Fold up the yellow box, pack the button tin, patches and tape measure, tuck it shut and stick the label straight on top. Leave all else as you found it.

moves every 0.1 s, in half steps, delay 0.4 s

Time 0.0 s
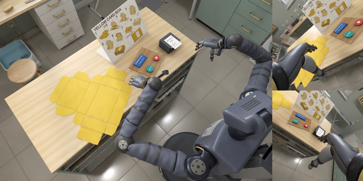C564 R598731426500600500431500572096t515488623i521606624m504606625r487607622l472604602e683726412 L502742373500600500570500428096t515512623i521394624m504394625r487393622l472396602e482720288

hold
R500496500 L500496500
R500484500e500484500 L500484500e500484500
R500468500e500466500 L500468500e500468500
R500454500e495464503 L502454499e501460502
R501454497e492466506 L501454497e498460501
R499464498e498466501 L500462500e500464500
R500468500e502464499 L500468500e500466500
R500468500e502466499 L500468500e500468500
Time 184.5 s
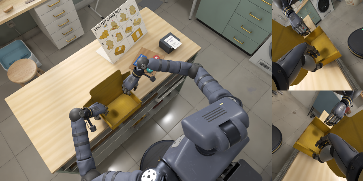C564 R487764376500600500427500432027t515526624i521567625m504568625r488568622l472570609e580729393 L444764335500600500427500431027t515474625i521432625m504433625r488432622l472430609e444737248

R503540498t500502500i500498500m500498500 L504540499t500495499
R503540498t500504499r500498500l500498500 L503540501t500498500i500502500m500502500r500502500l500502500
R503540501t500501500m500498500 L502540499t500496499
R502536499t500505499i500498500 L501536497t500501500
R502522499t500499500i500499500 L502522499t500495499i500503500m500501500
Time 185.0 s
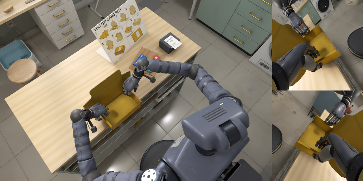C564 R488770376500600499427500432023t515528624i521566625m504567625r488567622l472569609e581731392 L444770335500600500427500431024t515472624i521434625m504433625r488433622l472431609e445739248

R502508499t500504499i500497499m500499499 Lt500501500i500501500
Rt499498501i500501500m501500500 Lt500502501
Rt500501501i500497501m500497501r500496500l500496500 Lt500499501i500504500m500504500r500504500l500504500
Rt500502501m500497501r500495500l500495500 Lt500497500m500505500r500505500l500505500
Rt500504500i500495500m500495500r500495500l500495500 Lt500495500i500505500m500505500r500505500l500505500
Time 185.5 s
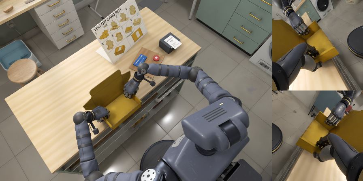C564 R488777376500600499427500432017t515532623i521563625m504564624r488565622l472567609e582734391 L445777335500600500427500431018t515469624i521436625m504436625r488435622l472432609e447742247

Rt500505500i500493500m500494500r500495500l500495500 Lt500495500i500505500m499505500r500505500l500505500
Rt500505500i500494500m500495500r500495500l500495500 Li500505500m499505500r500505500l500505500
Rt500504500i500493500m500495500r500495500l500495500 Lt500495500m500503500r500505500l500505500
Rt500504499i500496499m500498499r500497500l501494500 Lt500494498i500503499m501501499r500506500l501505500
Rt501510496i499493497m500497498r500498499 Lt501488495i499505497m501502498r500502499
Rt502517493i499491495m500496497r500497499l501499500 Lt502483493i499508496m500504497r500504498l501501500
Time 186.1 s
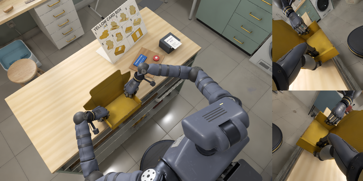C564 R488777376500600499427500432008t515535625i521558626m504558626r488558622l472560609e582734391 L445777335500600500427500431009t515465625i521442626m504442626r488442622l472440609e447742247

Rt502518493l500499500 Lr501505498l500501500
Ri500490496m501495498 Lm500504498r501504499
Rr500497499l500498499 Ll500502499
Rl501497499 Lm500504499
Lr500504498
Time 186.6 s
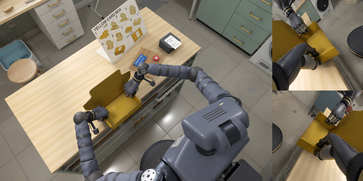C564 R488777376500600500427500432005t515536624i521556625m504556625r488556622l472556610e582734391 L445777335500600500427500432005t515464624i521444625m504443625r487444622l472444610e447742247

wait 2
R508500497500506500500 L499500506500504500500
R514500493500512500500 L499500510500510500500
R517500493500514500500m500496498r501496498 L501500512499512498500
R517498493500514500500 L501498512499512498500
R516498492500514500500 L499498513500512500500
R514500493498512501500 L498500511500510500500
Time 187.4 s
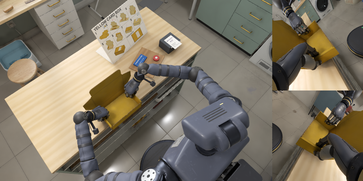C564 R489777375500600500425500433005t516536624i522556625m505556625r487556622l472555609e584735391 L444777336500600500425500434005t515464624i521444625m504443625r487444622l472444609e447741249

R509500496498508501500
L499500503
L500500500501500502500
hold
hold
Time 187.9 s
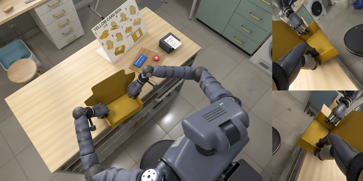C564 R493777373499600500418499442005t516536624i522555625m504556625r488556622l472555610e590736391 L444777339500600500418500443005t515464624i521444625m504443625r487444622l472444609e447740255

B501500500
B509500500
B524500500
R498502504 L495502503499498498500 B539500501
B546500501
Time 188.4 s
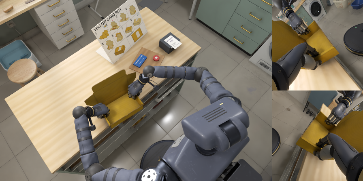C564 R493777373500600500418499443005t516536624i522555625m504556625r488556622l472555610e590736391 L444777339500600500417500444005t515463624i521444625m504443625r487444622l472444609e447740255

Lt501485495i500507498r501504498 B545500500
B536500500
B521500501
hold
hold
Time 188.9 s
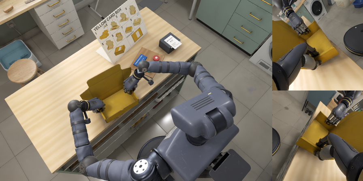C564 R481777387500600499418499443005t516536624i522556625m504556625r488556622l472555609e577736406 L432777352500600500417500443005t515464624i521444625m504443625r487444622l472444609e433740270

hold
hold
hold
hold
hold
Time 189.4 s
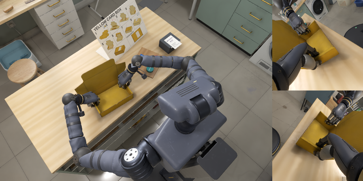C564 R477777391499600500418499442005t516536624i522556625m504556625r488556622l472555609e573736410 L428777357500600500418500443005t515464624i521444625m504443625r487444622l472444609e430740273

R502498499t501517494m500497499r500497499
hold
hold
R500500500500500500500t500509497i499495498m500498499r500498499l500499500 L500500500500500500500t500486495i499506498r501503499l499501500
Rt501500500i500499500m500499500r501500500l500499500 Lt500488496
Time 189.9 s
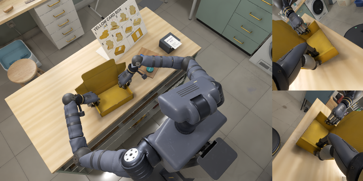C564 R476777392500600500418499443005t516536624i522556625m504556625r488556622l472555610e573736410 L428777357500600500418500443005t515464624i521444625m504443625r487444622l472444609e430740274

Rt500499500i500501500m500501500r500501500l500501500 Lt500494498i500503499m500502499r500502499l500501500
Rr500501500 Lt501500500i501500500m500501500r499500500l501500500
Rl500501500 Lt500501500i500499500m500498500r500499500l500499500
Rt500499500i500502500m500502500r500502500l500502500 Lt500502500i500497500m500497500r500497500l500498500
Rt500498500m500503500l500503500 Ll500498500
